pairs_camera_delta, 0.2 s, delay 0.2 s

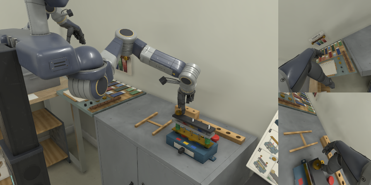R 196 74 1063, 2 92 40, 12 -40 91, 37, tips 8 23 123, 24 76 125, 7 76 125, -10 40 66, -21 39 60. L -345 -265 1256, 2 92 39, -55 34 -77, 96, tips 15 12 123, 21 -106 124, 4 -106 125, -13 -107 122, -28 -104 102. Base. Camera 1555, -2 -92 -40

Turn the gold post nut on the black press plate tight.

R: position x=-18 y=+6 z=-10 rotation rx=-0.1 ry=+0.0 rz=+0.1 grip=+10 thumb thumb_x=+8 thumb_y=-11 thumb_z=+1 index index_x=+0 index_y=+0 index_z=+0 middle middle_x=+0 middle_y=+0 middle_z=+0 ring ring_x=+0 ring_y=+0 ring_z=-1 little little_x=+0 little_y=+0 little_z=+0 | L: position x=-1 y=+0 z=+0 rotation rx=+0.0 ry=+0.0 rz=-0.1 | base forward=+0 left=+0 turn_left=+0.0
